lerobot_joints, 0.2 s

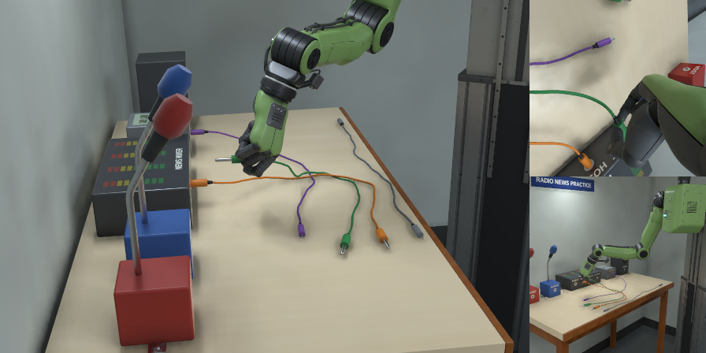R joints 11 16 86 -72 -59, 507 -361 909, 3 -73 -68, 66 52 -54, 3, tips 18 33 106, 18 59 108, 6 45 62, -10 43 56. Torso joints 870. Base. Camera 1495 283 1361, -79 -48 -38, -50 86 -3
{"j1.pos": 10.8, "j2.pos": 16.3, "j3.pos": 85.9, "j4.pos": -71.7, "j5.pos": -59.2, "grip.pos": 4, "thumb_x.pos": 17.5, "thumb_y.pos": 33.3, "thumb_z.pos": 106.2, "index_x.pos": 18.2, "index_y.pos": 58.6, "index_z.pos": 107.8, "middle_x.pos": 6.4, "middle_y.pos": 44.9, "middle_z.pos": 62.4, "ring_x.pos": -10.0, "ring_y.pos": 42.8, "ring_z.pos": 55.7, "t1.pos": 870.3, "forward.pos": 0.0, "left.pos": 0.0, "turn_left.pos": 0.0}

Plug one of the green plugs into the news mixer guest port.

{"j1.pos": 12.8, "j2.pos": 16.0, "j3.pos": 76.7, "j4.pos": -64.7, "j5.pos": -59.1, "grip.pos": 0, "thumb_x.pos": 17.0, "thumb_y.pos": 36.5, "thumb_z.pos": 104.0, "index_x.pos": 19.8, "index_y.pos": 50.6, "index_z.pos": 103.3, "middle_x.pos": 6.4, "middle_y.pos": 44.9, "middle_z.pos": 62.8, "ring_x.pos": -10.0, "ring_y.pos": 42.8, "ring_z.pos": 55.6, "t1.pos": 870.3, "forward.pos": 0.0, "left.pos": 0.0, "turn_left.pos": 0.0}
